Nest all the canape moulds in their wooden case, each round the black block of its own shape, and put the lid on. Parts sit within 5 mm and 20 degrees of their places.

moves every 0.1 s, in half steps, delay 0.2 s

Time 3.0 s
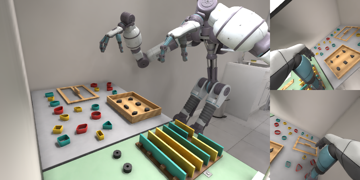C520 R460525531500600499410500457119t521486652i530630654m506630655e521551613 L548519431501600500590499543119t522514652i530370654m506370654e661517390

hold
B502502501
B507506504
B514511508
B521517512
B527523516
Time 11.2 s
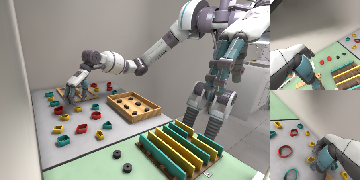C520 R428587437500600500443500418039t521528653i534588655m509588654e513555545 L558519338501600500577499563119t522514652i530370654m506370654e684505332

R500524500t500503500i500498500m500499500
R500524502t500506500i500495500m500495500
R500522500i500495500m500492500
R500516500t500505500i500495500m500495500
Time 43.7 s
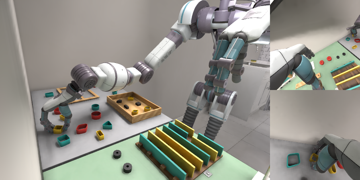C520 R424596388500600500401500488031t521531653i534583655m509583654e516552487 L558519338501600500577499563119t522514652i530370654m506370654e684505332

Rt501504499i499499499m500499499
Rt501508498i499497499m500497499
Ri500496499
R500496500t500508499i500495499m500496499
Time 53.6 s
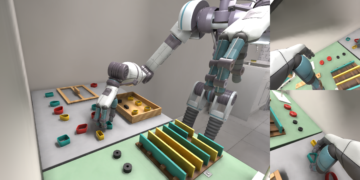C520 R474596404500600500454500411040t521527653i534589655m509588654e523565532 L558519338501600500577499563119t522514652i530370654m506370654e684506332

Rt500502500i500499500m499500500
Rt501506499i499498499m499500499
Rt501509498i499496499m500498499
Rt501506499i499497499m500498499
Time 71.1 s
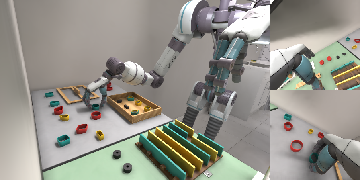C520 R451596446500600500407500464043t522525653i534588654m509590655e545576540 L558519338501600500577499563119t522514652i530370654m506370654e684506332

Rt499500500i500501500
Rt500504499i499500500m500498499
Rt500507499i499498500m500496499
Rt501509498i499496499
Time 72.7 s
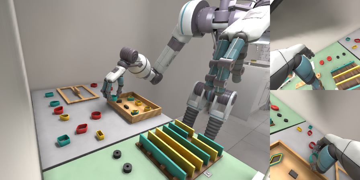C520 R481580446499600500432499427036t522529653i534585654m509586655e547573558 L558519338501600500577499563119t522514652i530370654m506370654e684505332

R603502498500462498500
R603502498500462498500
R603502498500462498500
R601504497499462496500
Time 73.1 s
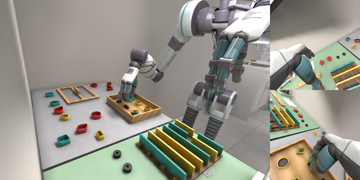C520 R502580446499600500455499410036t522529653i534585654m509586655e550571567 L558519338501600500577499563119t522514652i530370654m506370654e684505332

R595508498499464496500
R573512499500470498500
R552518498500478498500e510498513
R526516498
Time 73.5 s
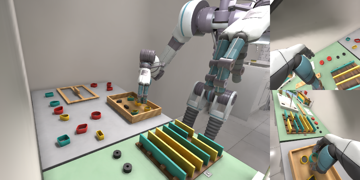C520 R522581446499600499479499402036t522529653i534585654m509586655e552569574 L558519338501600500577499563119t522514652i530370654m506370654e684505332

R508512499500496498500
R500506500
hold
hold
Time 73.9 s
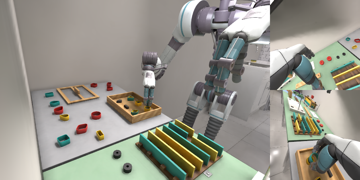C520 R525583446500600499485499401036t522529653i534585654m509586655e553569575 L558519338501600500577499563119t522514652i530370654m506370654e684505332

hold
R502516498
R503528495
R502526498
R500516500
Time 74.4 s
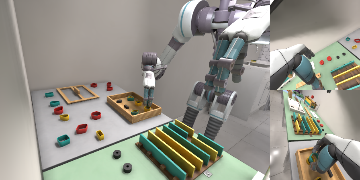C520 R525585446500600499484499401036t522529653i534585654m509586655e554569575 L558519338501600500577499563119t522514652i530370654m506370654e684505332

R500516500
R500518500
R500520500
R500518500
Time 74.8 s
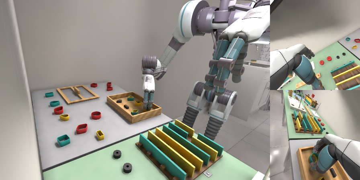C520 R525590445500600499484499401036t522529653i534585654m509586655e556569576 L558519338501600500577499563119t522514652i530370654m506370654e684505332

R502514500
R502508500
R500504500
hold
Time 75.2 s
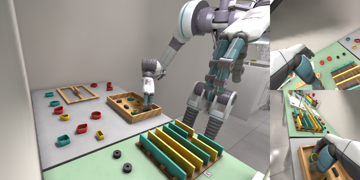C520 R525593445500600499484499401036t522529653i534585654m509586655e557569576 L558519338501600500577499563119t522514652i530370654m506370654e684505332

hold
Rt500504499i499498500m500497499
Rt499500500i500499500m500499500
Rt500499500i500501500m500501500
hold
Rt500499500i500502500m500502500
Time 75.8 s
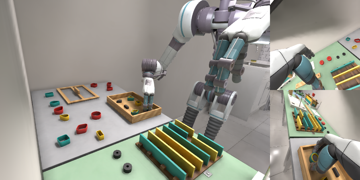C520 R525593445500600499484499401037t521528653i534586654m509586655e557569576 L558519338501600500577499563119t522514652i530370654m506370654e684506332

Ri500502500
Rt500495500i500505500m500506500
Rt500496500
Rt500497500
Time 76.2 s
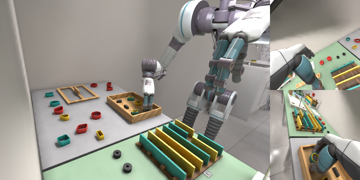C520 R525594445500600499484499401041t521526653i534588654m509588655e557569577 L558519338501600500577499563119t522514652i530370654m506370654e684506332

Ri500503500
R500490500
R500470500i500503501
R489450496500498500500t500505500i500497500m500496500
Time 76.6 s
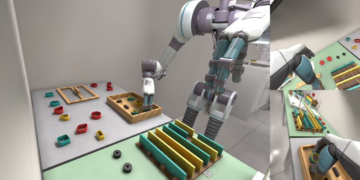C520 R525594446500600499484499401049t521523653i534591654m509593655e557569577 L558519338501600500577499563119t522514652i530370654m506370654e684506332

R470438490500494500500t500503500i500499500m500499500e449494473
R443444484502490500500t501506499i500497499m500497499e432490464
R417466476502488500500t500501500i500498500m500498500e423484459
R400486471500486500500t500501500i500499500e423480459
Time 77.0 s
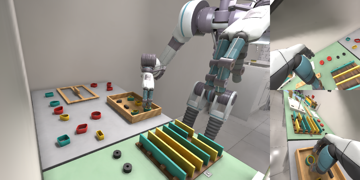C520 R523584445500600499486499401044t521526653i534591654m509591655e551568574 L559519338501600500577500563119t522514652i530370654m506370654e684505332

R396496469500486498500t500503500i500498500m500498500e429482458
R396498471500488500500t500501500i500499500m500499500e434482455
R396498471500488500500t500502500m500498500e438480455
R398500469500486500500t500499500m501500500e440478453
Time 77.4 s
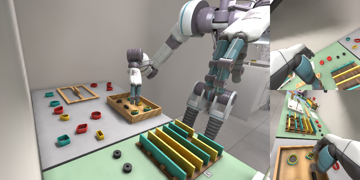C520 R500579438501600500497500400040t522529653i534589654m509588654e531564562 L558519338501600500577499563119t522514652i530370654m506370654e684506332

R396500469498486500500m501500500e444476450
R396500469498486502500m500501500e447476447
R396500471500488502500e447474443
R398500471500488500500e448472439
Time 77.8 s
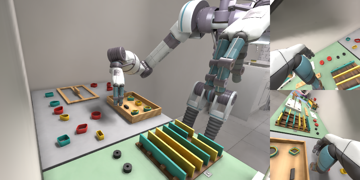C520 R478579431501600499508499400039t522528653i534588654m510588654e519558551 L558519338501600500577499563119t522514652i530370654m506370654e684505332

R398500469500486500500e450470435
R398498469498486502500
R398500469500488502500
R396500469500488502500
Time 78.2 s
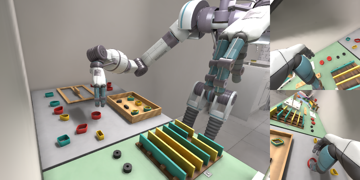C520 R456579424501600500518499402040t522528653i534588654m509588654e508552536 L558519338501600500577499563119t522514652i530370654m506370654e684505332

R396500469500486502500
R401508473500488502500
R407516472500488502500
R428528479500490502500
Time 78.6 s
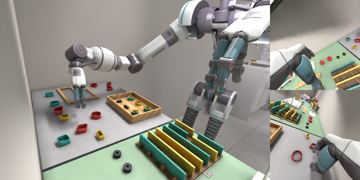C520 R436580419501600500526499404040t522528653i534588654m509588654e500544523 L558519338501600500577499563119t522514652i530370654m506370654e684505332

R462536488501494504500
R488534498501498504500
R498518502
R500504502
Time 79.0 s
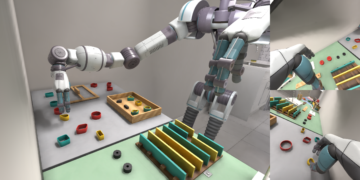C520 R421586414501600500534499406040t522528653i534588654m509588654e494534507 L558519338501600500577499563119t522514652i530370654m506370654e684506332

hold
hold
hold
hold
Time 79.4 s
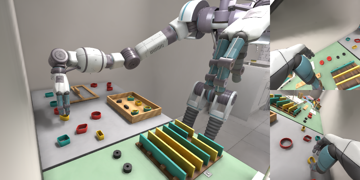C520 R421587414500600500534500406040t522528653i534588654m509588654e494534508 L558519338501600500577499563119t522514652i530370654m506370654e684505332

R500500500e495494505
Re486484516
Re481476523
Re480474525
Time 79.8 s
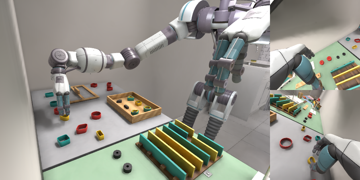C520 R421587414500600500534500406040t522528653i534588654m509588654e494534508 L558519338501600500577499563119t522514652i530370654m506370654e684505332

R500500500e479472523
Re481470521
Re481468519
Re480468517
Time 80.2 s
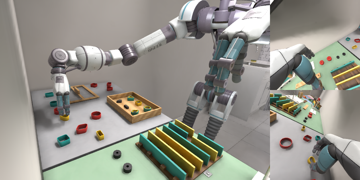C520 R421588414500600500533500406040t522528653i534588654m509588654e488527514 L558519338501600500577499563119t522514652i530370654m506370654e684505332

Re486476514
R500500500
hold
hold
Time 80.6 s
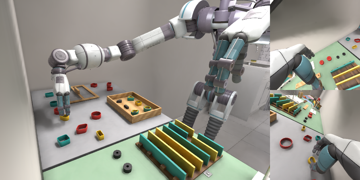C520 R421587414500600500533500406040t522528653i534588654m509588654e485522517 L558519338501600500577499563119t522514652i530370654m506370654e684505332

hold
hold
R500516500
R500532500i500499500m500498500
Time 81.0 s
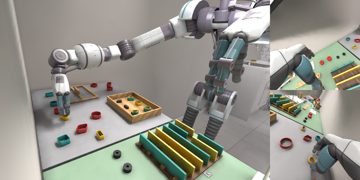C520 R421587414500600500533500406040t522528653i534588654m509588654e485522517 L558519338501600500577499563119t522514652i530370654m506370654e684505332

R500538500t500504500i500496500m500495500
R498530500t500508500i500492500
R500522500500500500500t500509500i500494500m500495500
R502514500t500503500i500496500m500495500
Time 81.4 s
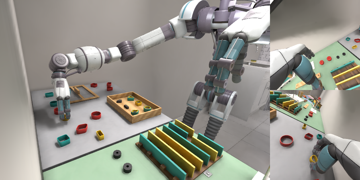C520 R421593414500600500533500406035t522530653i534586654m509585655e486524515 L558519338501600500577499563119t522514652i530370654m506370654e684505332

Rt500502500i500496500m500495500
Rt500499500i499500500m500500499
R500502500t500504499i500499500m500500499
Rt501508498i500498499m500499499
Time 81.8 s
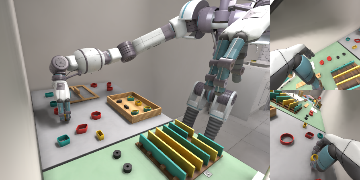C520 R421596414500600500533500406025t522535653i534580654m509581655e487525514 L558519338501600500577499563119t522514652i530370654m506370654e684505332

Ri500497499m500497499
Rt500504499
R500496500
R500474500
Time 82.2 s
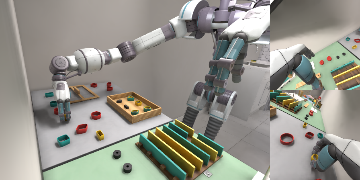C520 R421596414500600500533500406023t522537652i534580654m509581654e487525514 L558519338501600500577499563119t522514652i530370654m506370654e684505332

R503450504500498500500
R519432519500490500500e487480545
R542432538500482500500e488484569
R563450557500478498500
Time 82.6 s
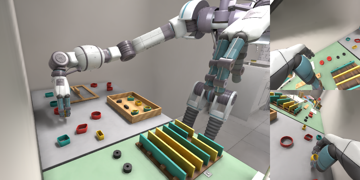C520 R423587415500600500536500407024t522536652i534580654m509581654e485522519 L558519338501600500577499563119t522514652i530370654m506370654e684505332

R577474569500476498500t500506499
R583494576500476498500t500507499
R585500576499476496500i499497499m500496499
R585500576499476496500e518496590
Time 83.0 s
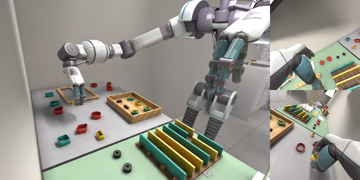C520 R435580427499600500549500413023t522537653i534580654m509581654e486522534 L558519338500600500577499563119t522514652i530370654m506370654e684505332

R584500574501476496500t500507498i500496499e518490588
R583500576502476498500e519488584
R585504576502476498500e523488582
R582498574499476496500e522482580
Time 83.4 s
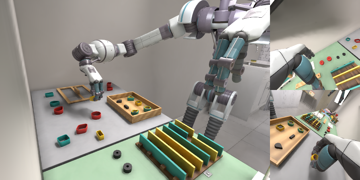C520 R456580445499600500565500424023t522537653i534579654m509581654e490521558 L558519338501600500577499563119t522514652i530370654m506370654e684506332

R584502574499478496500
R582506574501478496500
R575506567502478498500
R559512552500482498500
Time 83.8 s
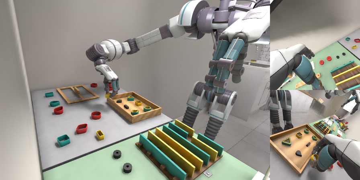C520 R471580459499600499576500435023t522537653i534579654m509581654e494518572 L558519338501600500577499563119t522514652i530370654m506370654e684506332

R540518534500488498500
R519516517
R507512505502498498500t500504499i499499500m500497499
hold
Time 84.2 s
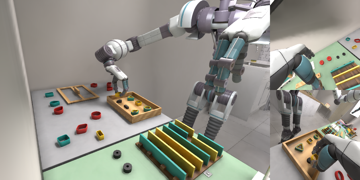C520 R482582469499600499583500444023t522537653i534579654m509581654e498514582 L559519338500600500577499563119t522514652i530370654m506370654e684506332

R500502500i499498500
hold
hold
hold
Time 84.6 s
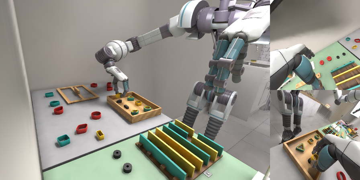C520 R482583470500600500583500444023t522537653i534579654m509581654e498515583 L558519338501600500577499563119t522514652i530370654m506370654e684506332

R500518500500496498500
R502534500498492498500
R502534500498494500500
R500522500
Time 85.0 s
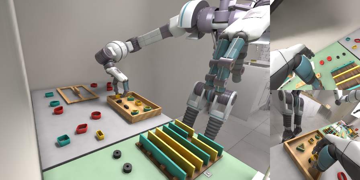C520 R482586470501600500584499446023t522537653i533579654m509581654e498515582 L558519338501600500577499563119t522514652i530370654m506370654e684506332

R500518502
R502518502
R500514500
R500508500
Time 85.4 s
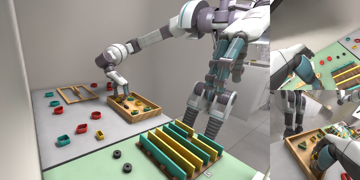C520 R483592470501600499585499447023t522537653i533579654m509581654e499519581 L558519338501600500577499563119t522514652i530370654m506370654e684506332

R500504500
R500502500
hold
hold
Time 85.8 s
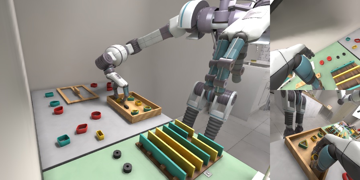C520 R483593470500600499585499447023t522537653i533579654m509581654e499519581 L558519338501600500577499563119t522514652i530370654m506370654e684506332

Rt500502500i500499500m500499500
Rt500501500i500501500m500499500
Rt500499500m500501500
Ri500501500
Rt500499500i500501500m500502500
Rt500499500i500502500
Rt500496500i500504500m500504500
hold
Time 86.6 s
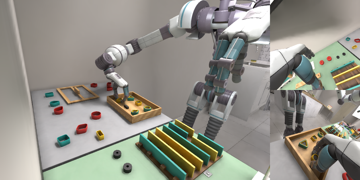C520 R483593470500600499585499447027t522535653i534581655m509583654e499519581 L558519338501600500577499563119t522514652i530370654m506370654e684506332

Ri500503500m500502500
Rt500498500i500502500
R500490500
R500470500
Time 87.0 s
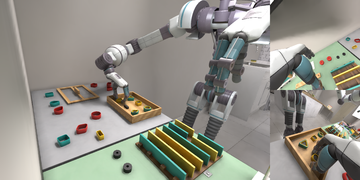C520 R483593470500600499585499447034t521531653i534585654m509586654e499519581 L558519338501600500577499563119t522514652i530370654m506370654e684506332

R498452486t500496500i500504500m500503500e487480496
R495442464500506500500t500493500i500507500m500507500
R490450437502510500500t500492500i500507500m500508500
R487472413502512500500i500505500
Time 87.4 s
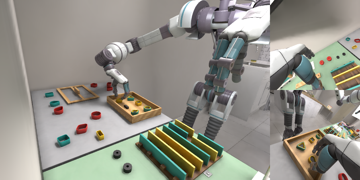C520 R482585468500600499585499447038t521529653i534588655m509587654e498517581 L558519339501600500577500563119t522514652i530370654m506370654e684506332

R484490395500512500500
R481498392500514500500
R484498393500514500500
R484498393498514502500
